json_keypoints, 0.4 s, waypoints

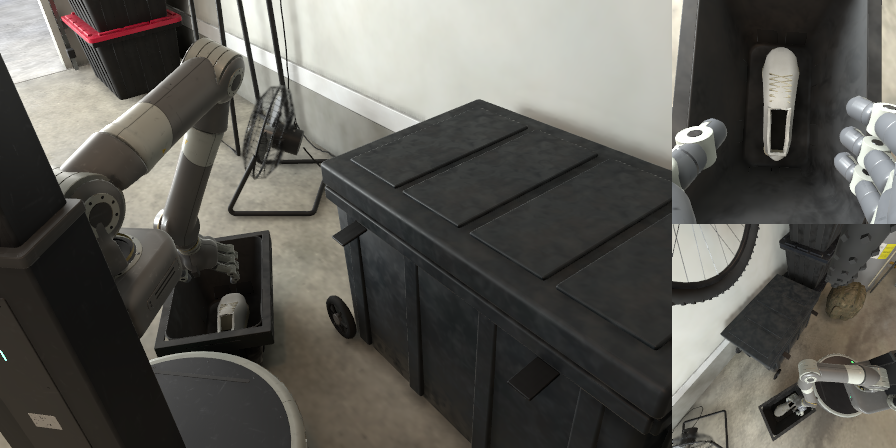R 519 93 315, 44 11 -89, 31 -95 4, 107, tips 0 -66 176, 30 65 178, 0 64 178, -30 64 178. Camera -567 -595 1273, 79 23 -57, 20 -97 -10
{"arm": {"points": [466.1, 79.9, 421.2, 499.7, 153.5, 312.1, 539.3, 32.8, 316.9], "thumb": [0.0, -66.2, 175.8], "index": [30.3, 64.6, 178.0], "middle": [0.0, 64.3, 178.3], "ring": [-30.3, 63.9, 178.3]}}

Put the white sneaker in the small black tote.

{"arm": {"points": [463.9, 79.4, 462.6, 497.1, 153.4, 353.4, 537.0, 31.8, 358.2], "thumb": [0.0, -67.4, 175.4], "index": [30.3, 64.5, 177.8], "middle": [0.0, 64.7, 178.3], "ring": [-30.3, 65.2, 178.2]}}
